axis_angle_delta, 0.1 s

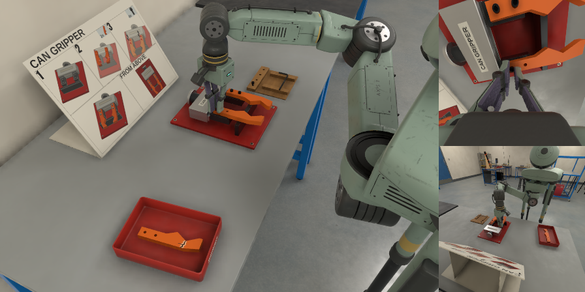R 685 -102 81, 0 0 -100, -100 1 0, 8. Base. Camera 185 507 712, 45 -55 -71, -79 -62 -2

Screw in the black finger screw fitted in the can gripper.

position: 0.2 0.0 0.1; rotation: 0.00 0.00 -1.00 23.1; gripper: 0.6
